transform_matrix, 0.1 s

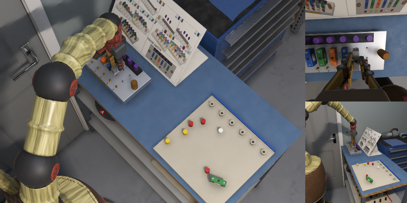R 546 371 106, 0 -1 -100, 10 -100 1, 17. Camera 185 -399 1658, 22 33 -92, 80 -60 -3
matrix: 0.995 0.096 -0.001 0.546 0.096 -0.995 -0.008 0.371 -0.002 0.007 -1.000 0.106; gripper: 0.017

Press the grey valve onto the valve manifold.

matrix: 0.995 0.096 0.005 0.546 0.096 -0.995 0.001 0.370 0.005 -0.001 -1.000 0.096; gripper: 0.000
